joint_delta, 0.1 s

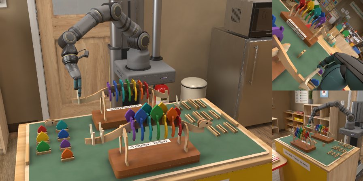R joints 63 42 12 70 28 51 -71, 444 -398 178, -1 1 -100, 100 0 -1, 45, tips 12 0 105, 13 78 106, 5 36 61. Torso joints 498. Base. Camera 1583 -530 653, -87 30 -39, 32 95 0

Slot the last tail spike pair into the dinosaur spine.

R494478496494495521521501t500500500i500500500m500500501 B500500500
